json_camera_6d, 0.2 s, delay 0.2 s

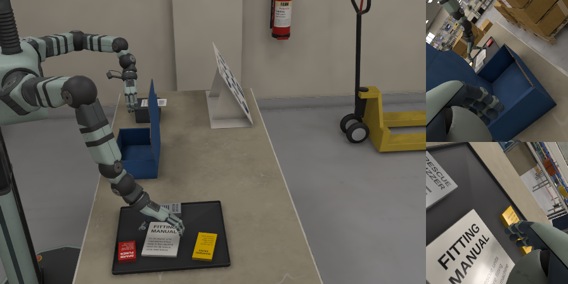R -160 277 1410, 3 90 43, 100 0 -8, 81, tips 13 -26 94, 18 104 94, 3 105 96, -11 105 93. L -349 -144 1918, 4 92 38, -22 -37 91, 40, tips 13 -13 104, 18 -66 105, 4 -65 105, -11 -66 103. Base. Camera 975, -1 -86 -50
{"right": {"position": [-0.160, 0.277, 1.410], "rotation": [0.075, -0.430, 0.899, 0.997, 0.004, -0.081], "gripper": 0.081, "thumb": [0.013, -0.026, 0.094], "index": [0.018, 0.104, 0.094], "middle": [0.003, 0.105, 0.096], "ring": [-0.011, 0.105, 0.093]}, "left": {"position": [-0.349, -0.144, 1.918], "rotation": [-0.976, 0.116, -0.186, -0.216, -0.365, 0.906], "gripper": 0.040, "thumb": [0.013, -0.013, 0.104], "index": [0.018, -0.066, 0.105], "middle": [0.004, -0.065, 0.105], "ring": [-0.011, -0.066, 0.103]}, "base": [0.000, 0.000, 0.000]}

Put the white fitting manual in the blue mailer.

{"right": {"position": [-0.159, 0.285, 1.416], "rotation": [0.074, -0.431, 0.899, 0.997, 0.003, -0.081], "gripper": 0.081, "thumb": [0.013, -0.026, 0.094], "index": [0.018, 0.104, 0.094], "middle": [0.003, 0.105, 0.096], "ring": [-0.011, 0.105, 0.093]}, "left": {"position": [-0.349, -0.144, 1.918], "rotation": [-0.976, 0.115, -0.186, -0.216, -0.365, 0.906], "gripper": 0.040, "thumb": [0.013, -0.014, 0.104], "index": [0.018, -0.065, 0.105], "middle": [0.004, -0.066, 0.105], "ring": [-0.011, -0.067, 0.103]}, "base": [0.000, 0.000, 0.000]}
